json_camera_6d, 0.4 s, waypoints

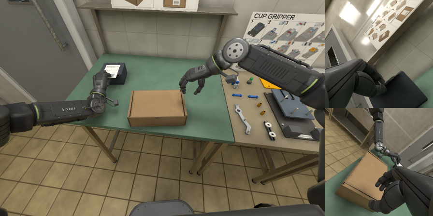R 109 -65 530, -7 62 78, -99 -15 4, 30, tips 13 18 104, 18 61 105, 3 61 105, -10 62 102, -23 64 92. L -271 -156 685, -1 -39 92, 0 92 39, 2, tips 13 -32 105, 18 -46 106, 3 -47 105, -11 -45 102, -23 -44 92. Base. Camera 1358, 0 -63 -77
{"right": {"position": [0.109, -0.065, 0.530], "rotation": [-0.142, 0.766, -0.627, -0.988, -0.153, 0.036], "gripper": 0.030, "thumb": [0.013, 0.018, 0.104], "index": [0.018, 0.061, 0.105], "middle": [0.003, 0.061, 0.105], "ring": [-0.010, 0.062, 0.102], "little": [-0.023, 0.064, 0.092]}, "left": {"position": [-0.271, -0.156, 0.685], "rotation": [1.000, -0.003, 0.006, 0.000, 0.923, 0.385], "gripper": 0.002, "thumb": [0.013, -0.032, 0.105], "index": [0.018, -0.046, 0.106], "middle": [0.003, -0.047, 0.105], "ring": [-0.011, -0.045, 0.102], "little": [-0.023, -0.044, 0.092]}, "base": [0.000, 0.000, 0.000]}

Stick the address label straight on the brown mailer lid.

{"right": {"position": [0.109, -0.065, 0.530], "rotation": [-0.142, 0.766, -0.628, -0.988, -0.153, 0.036], "gripper": 0.031, "thumb": [0.013, 0.018, 0.104], "index": [0.018, 0.061, 0.105], "middle": [0.003, 0.061, 0.105], "ring": [-0.010, 0.062, 0.102], "little": [-0.023, 0.064, 0.092]}, "left": {"position": [-0.271, -0.156, 0.686], "rotation": [1.000, -0.003, 0.006, 0.001, 0.923, 0.385], "gripper": 0.000, "thumb": [0.020, -0.074, 0.074], "index": [0.016, -0.020, 0.091], "middle": [0.004, -0.033, 0.098], "ring": [-0.010, -0.039, 0.099], "little": [-0.023, -0.042, 0.092]}, "base": [0.000, 0.000, 0.000]}
